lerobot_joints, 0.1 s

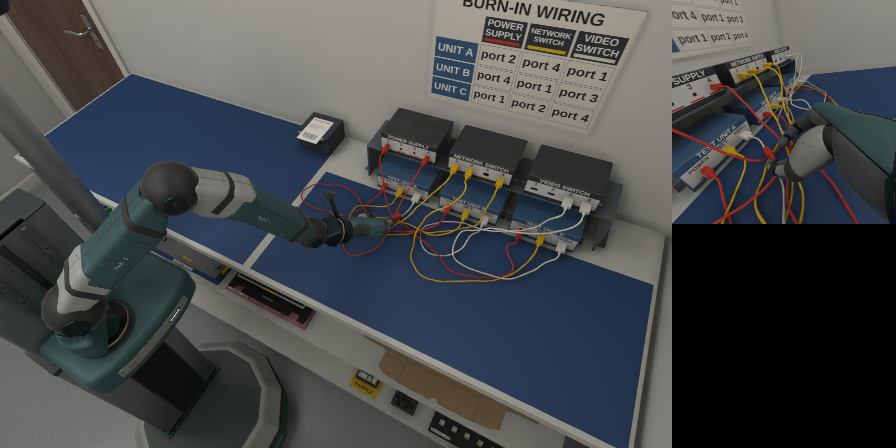R joints -54 48 98 -29 66, 448 595 927, -9 80 -59, 99 12 1, 15, tips 15 26 124, 16 68 126, 6 43 74. Torso joints 632. Base. Camera 767 -45 1819, -37 50 -78, 87 49 -10
{"j1.pos": -53.9, "j2.pos": 48.3, "j3.pos": 98.4, "j4.pos": -28.9, "j5.pos": 65.8, "grip.pos": 15, "thumb_x.pos": 15.3, "thumb_y.pos": 25.9, "thumb_z.pos": 124.1, "index_x.pos": 15.6, "index_y.pos": 68.0, "index_z.pos": 125.7, "middle_x.pos": 6.1, "middle_y.pos": 43.4, "middle_z.pos": 74.2, "t1.pos": 632.0, "forward.pos": 0.0, "left.pos": 0.0, "turn_left.pos": 0.0}

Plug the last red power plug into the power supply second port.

{"j1.pos": -54.8, "j2.pos": 51.9, "j3.pos": 93.6, "j4.pos": -27.7, "j5.pos": 66.1, "grip.pos": 15, "thumb_x.pos": 15.1, "thumb_y.pos": 25.3, "thumb_z.pos": 124.1, "index_x.pos": 15.6, "index_y.pos": 68.5, "index_z.pos": 125.2, "middle_x.pos": 5.7, "middle_y.pos": 43.3, "middle_z.pos": 73.6, "t1.pos": 632.0, "forward.pos": 0.1, "left.pos": 0.0, "turn_left.pos": 0.0}
